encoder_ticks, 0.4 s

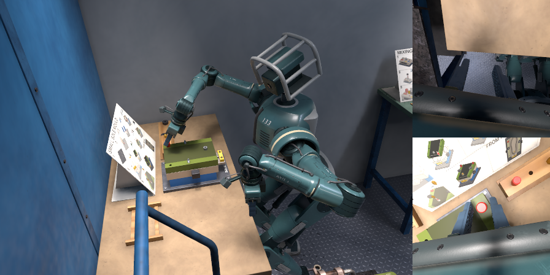R joints 112 23 -101 94 -100 84 -92, 549 -85 955, 48 -13 -87, -28 -96 -1, 31. L joints 62 105 -34 125 113 -109 23, 255 416 984, 0 0 -100, -8 -100 0, 42. Torso joints 267. Base. Camera 404 1221 1818, -2 -83 -55, -99 8 -8
3321,2307,898,3119,913,3002,997,31,2755,3238,1659,3472,3338,809,2313,42,267,0,0,2048

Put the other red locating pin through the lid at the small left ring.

3320,2361,926,3001,1017,3057,867,34,2755,3237,1659,3472,3338,808,2313,42,267,0,0,2048
